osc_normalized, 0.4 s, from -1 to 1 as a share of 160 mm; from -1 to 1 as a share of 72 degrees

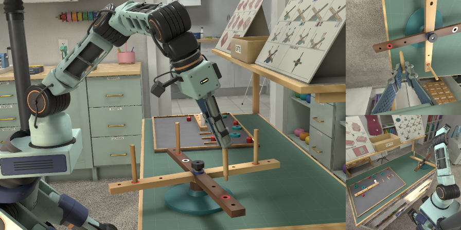R 506 -455 946, 39 12 -91, -26 97 1, 10. Base. Camera 336 -1324 1204, 7 97 -22, 100 -8 -4

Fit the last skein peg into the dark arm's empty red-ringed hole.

[-0.044, -0.208, -0.079, -0.004, 0.021, -0.013, 1.00, 0.000, 0.000, 0.000]
